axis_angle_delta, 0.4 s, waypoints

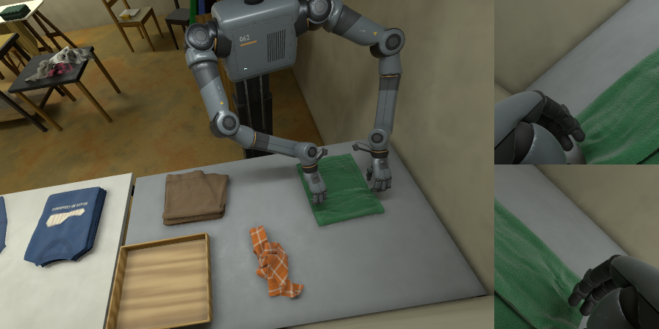R 532 82 62, 5 -1 -100, 100 1 5, 38, tips 17 19 123, 26 74 125, 6 74 125, -15 74 121. L 570 332 66, 6 0 -100, -98 17 -6, 38, tips 17 -19 124, 26 -74 125, 6 -74 124, -15 -74 121. Base. Camera 896 -260 999, -56 9 -82, 30 95 -10

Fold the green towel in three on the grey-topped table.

right position: -9.0 0.2 7.6; rotation: -0.05 0.13 -0.99 9.0; thumb: 0.0 0.0 0.0; index: 0.0 0.0 0.0; middle: 0.0 0.0 0.0; ring: 0.0 -0.1 0.0
left position: -8.4 1.0 7.6; rotation: -0.11 0.46 0.88 2.0; gripper: 3.8; thumb: 0.0 -0.1 0.0; index: 0.0 0.0 0.0; middle: 0.0 0.0 0.0; ring: 0.0 0.1 0.0
base: 0.0 0.0 0.0
